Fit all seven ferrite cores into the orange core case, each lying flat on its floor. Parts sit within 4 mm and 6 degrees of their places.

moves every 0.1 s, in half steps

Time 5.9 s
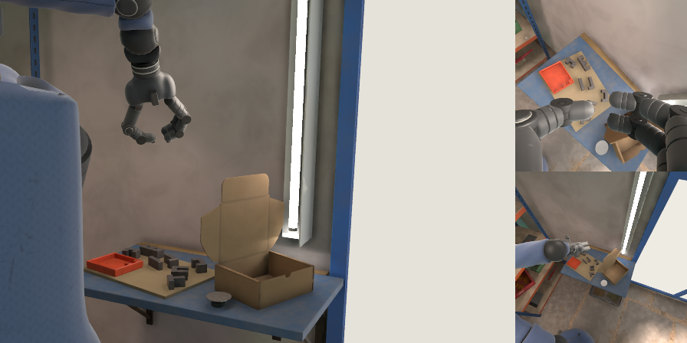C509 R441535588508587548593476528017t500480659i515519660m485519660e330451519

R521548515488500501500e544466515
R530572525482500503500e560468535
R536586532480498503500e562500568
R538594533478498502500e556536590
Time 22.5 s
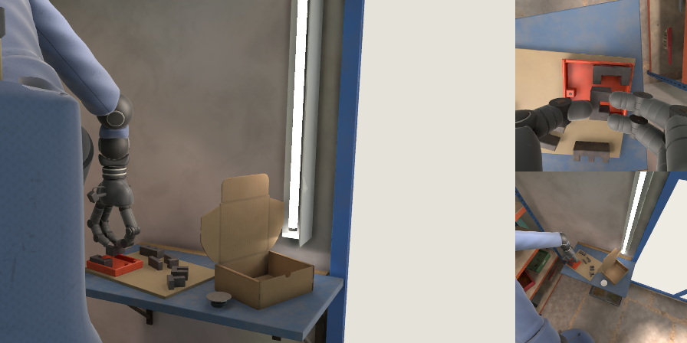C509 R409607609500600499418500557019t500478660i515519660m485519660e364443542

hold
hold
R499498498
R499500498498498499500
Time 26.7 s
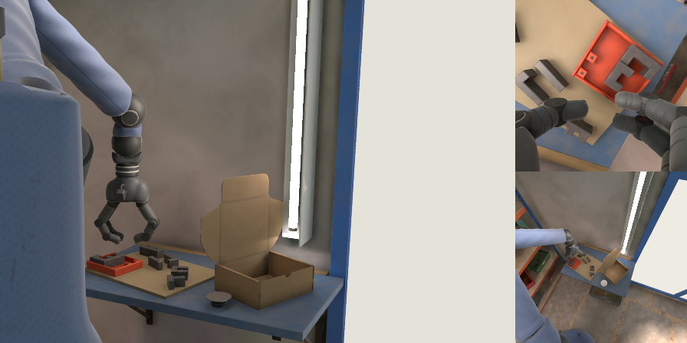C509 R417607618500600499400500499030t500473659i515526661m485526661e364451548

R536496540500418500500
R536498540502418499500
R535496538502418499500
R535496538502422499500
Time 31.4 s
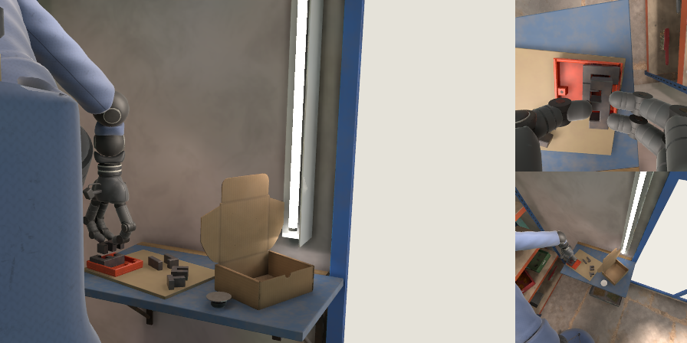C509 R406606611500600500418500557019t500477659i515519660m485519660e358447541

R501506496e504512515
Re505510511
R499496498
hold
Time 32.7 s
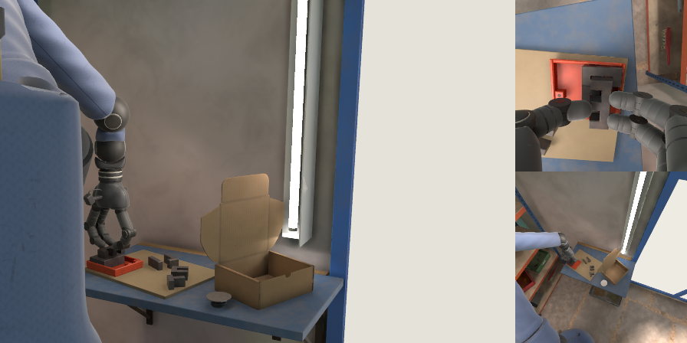C509 R406610611500600499418500557019t500477659i515519660m485519660e358449543

hold
hold
R499496498
hold
hold
R497496497
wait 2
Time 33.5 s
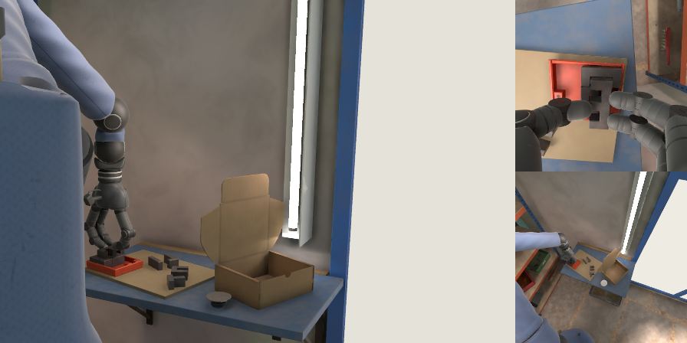C509 R406610611500600499418500557019t500477659i515519660m485519660e358449543

hold
R501504498
R501512498
R499514498
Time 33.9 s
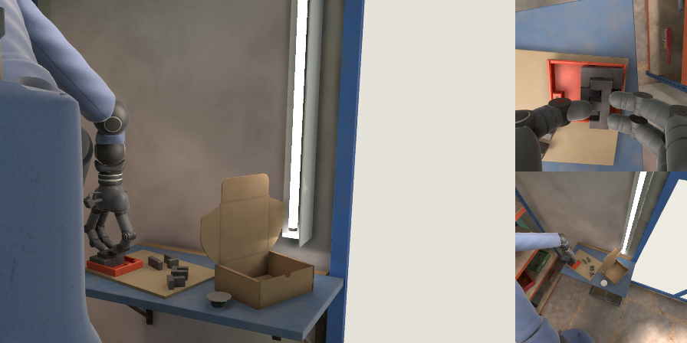C509 R406612611500600499418500557019t500477659i515519660m485519660e358450544

R499512498
hold
hold
hold
hold
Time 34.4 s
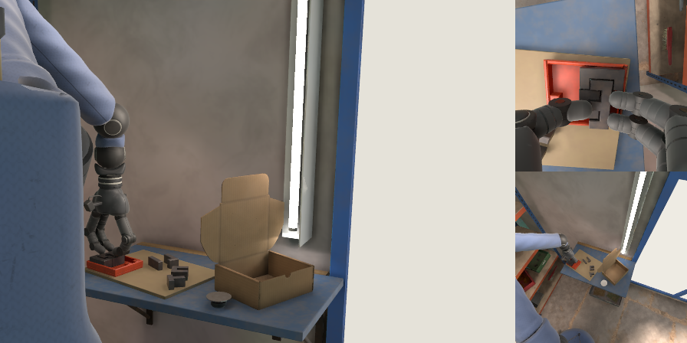C509 R406614611500600499418500557019t500478659i515519661m485519661e358452545

R499496498t500505498i500497499m500497499
Rt500500501i500499500m500499500
Rt500498500i500502500m500502500
Rt500496500i500503500m500503500
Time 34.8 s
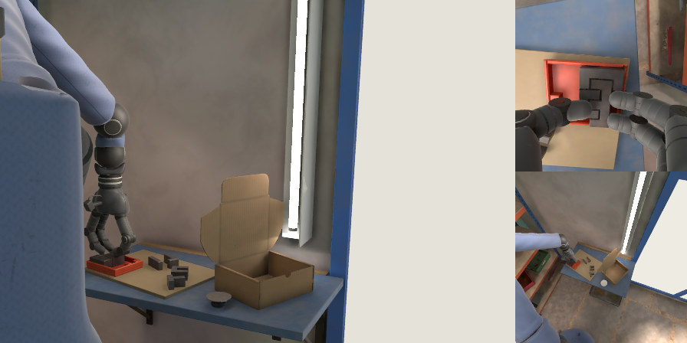C509 R406614611500600499418500557021t500477659i515520661m485520661e358452545

Rt500493500i500507500m500507500
Rt500490499i500512499m500512499
Rt500491499
hold
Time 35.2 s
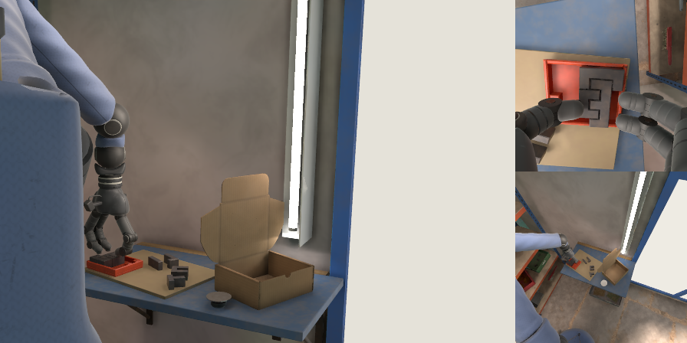C509 R406614611500600499418500557042t500466658i515531660m485531660e358452545

Rt500498500
hold
Rt500501500
hold
R501488496500498500500
R504474493500496500500
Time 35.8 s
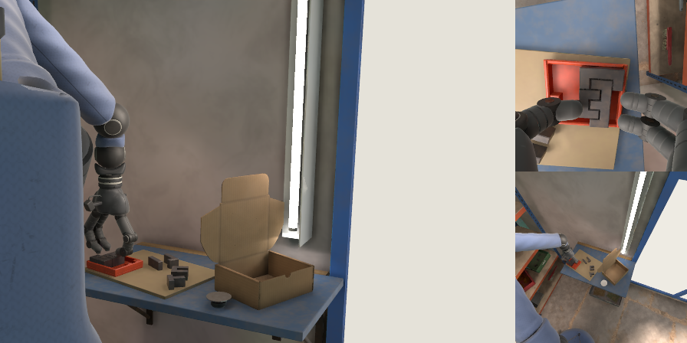C509 R406614611500600499418500557044t500466658i515532660m485532660e358451544

R523464479500488500500
R551466459500474500500
R579476441500460500500e518492503
R592488429500452500500e522500513
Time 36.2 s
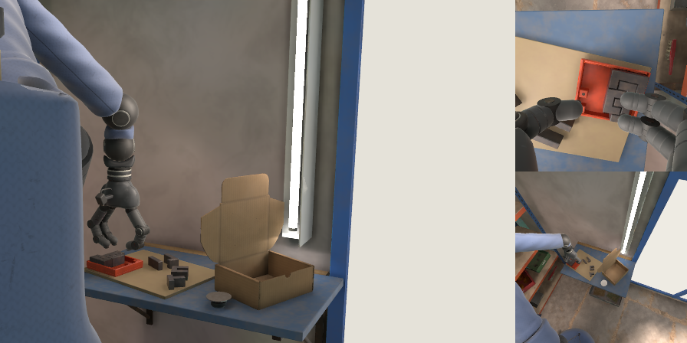C509 R415607604500600499409500541044t500466658i515532660m485532660e359448542

R599494423500448500500e525508522
R602496420500446500500e526512528
R603498422499446498500e534514532
R603498422499446498500e541514534
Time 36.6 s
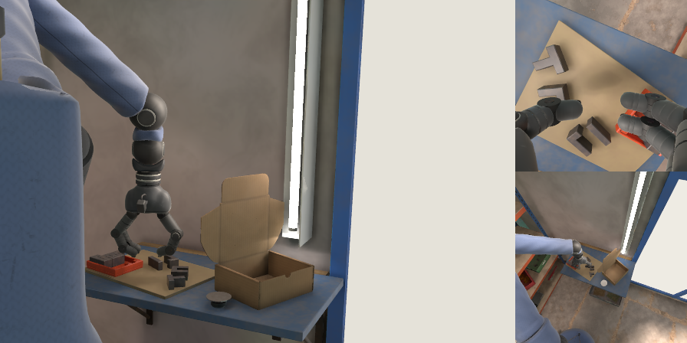C509 R436607588499600500400499505044t500466658i515532660m485532660e365448546

R590496429499452498500e540514533
R573498442499460498500e537514529
R547504460499474498500
R524510481499486498500
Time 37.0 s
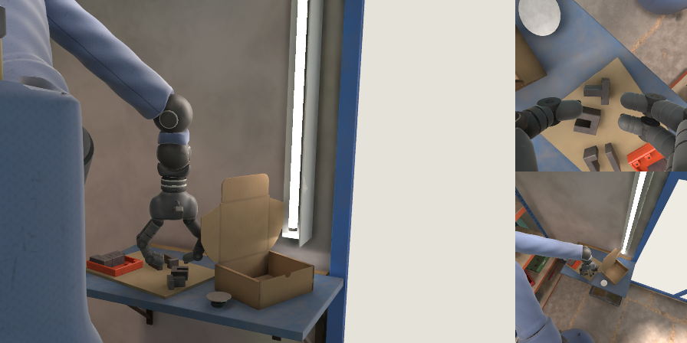C509 R452607577499600500403500476044t500466658i515532660m485532660e372449551

R506512492
hold
hold
hold
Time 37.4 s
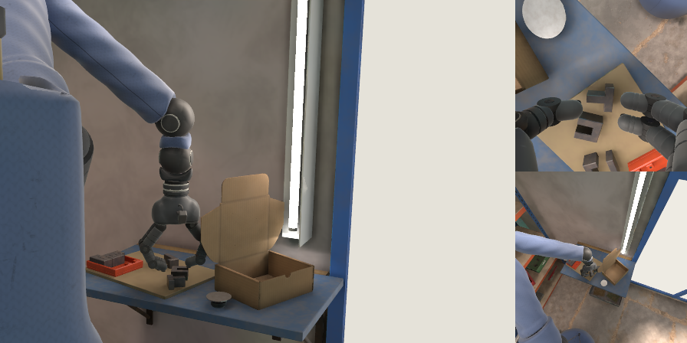C509 R453609576500600500403500474044t500466658i515532660m485532660e373451553

R499502498
R500510500
R500522500
R499528498
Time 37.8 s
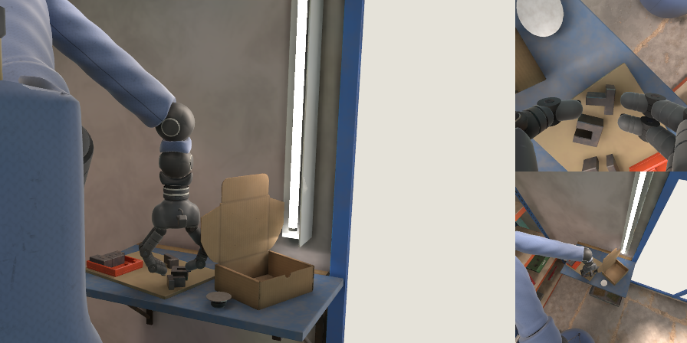C509 R453612576500600500403500474044t500466658i515532660m485532660e373453554

R499524498
R499514498
R499504498
hold
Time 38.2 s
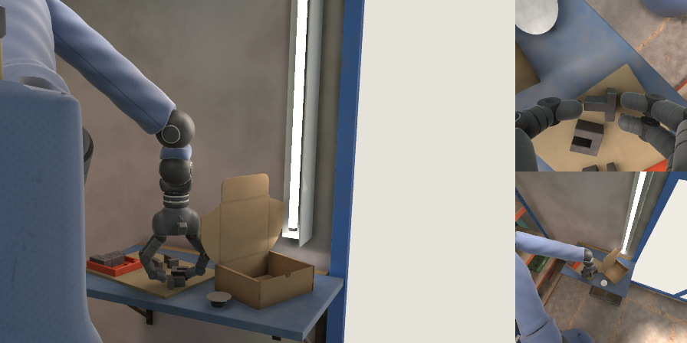C509 R453616576500600500403500474044t500466658i515532660m485532660e373456556

hold
Rt500506500i500495500m500495500
hold
Rt500505500i500495500m500495500
Rt500498500i500495500m500495500
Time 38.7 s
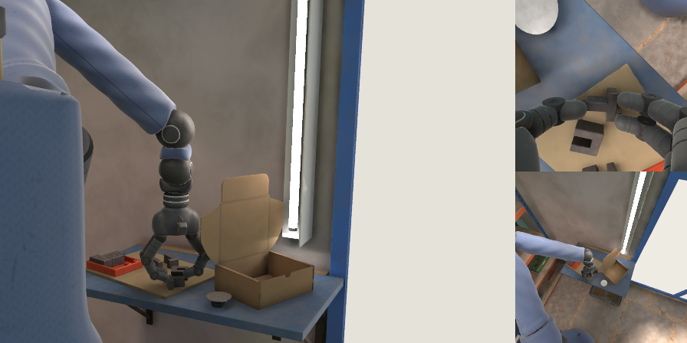C509 R453616576500600500403500474034t500471658i515528660m485528660e373456556

Ri500495500m500495500
Rt500500499i500500499m500499500
Rt500504499i500499499m500499499
Rt500505499
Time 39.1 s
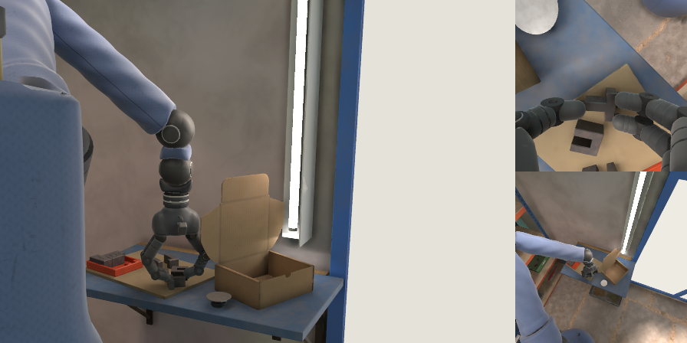C509 R453616576500600500403500474033t500470658i515525659m485525660e373456556

R499490498t500505499i500497500m500497499
R499476498i500496499m500496498
R498458499500496500500t500506498i500495498m500495498
R494440502500486500500i500494498m500494498
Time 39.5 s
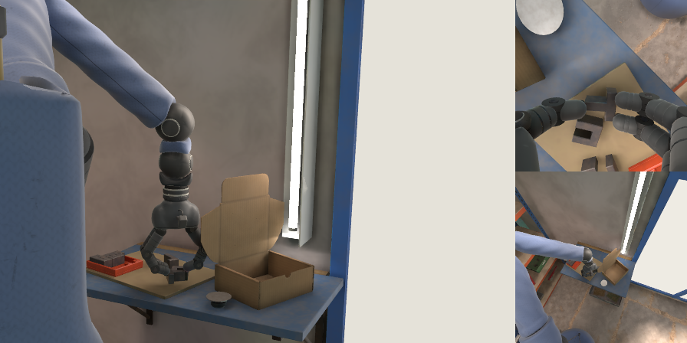C509 R452611577500600500404500472033t500471659i515526660m485526660e372454554

R487444506500468500500t500507497e489472474
R481468514500446500500e486496487
R477488521500428500500e477516498
R473496524500420500500t500509496i500493497m500493497e472526504
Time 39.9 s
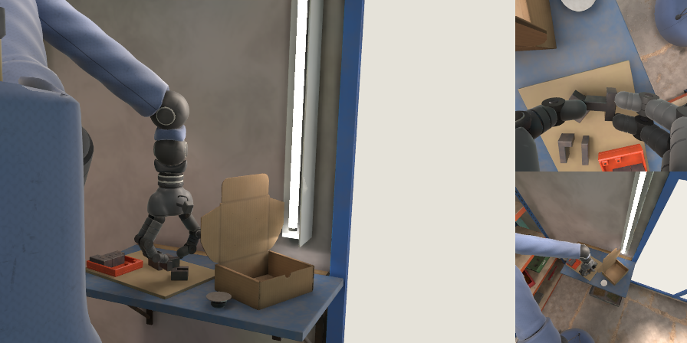C509 R448605580500600500423500436033t500470659i515526660m485525660e368451550

R471496523500418500500e471524502
R470496521500416500500e474524503
R472496520500416500500e474526503
R473494522501418502500e474526505
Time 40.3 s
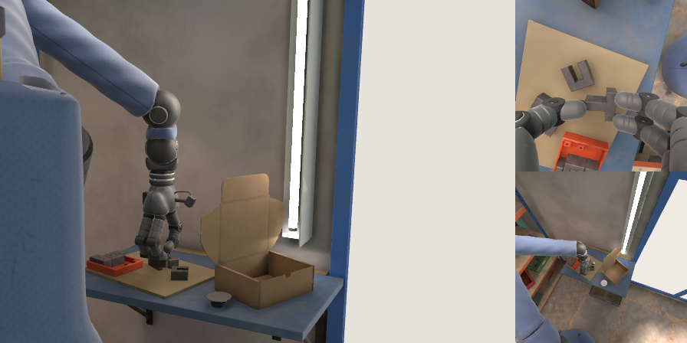C509 R443605585500600500474500404033t500471659i515526660m485526660e361455549

R471496523501416502500e474528503
R471498523501418502500e476526503
R471496524502416499500e475526501
R473494522502418499500e478526502
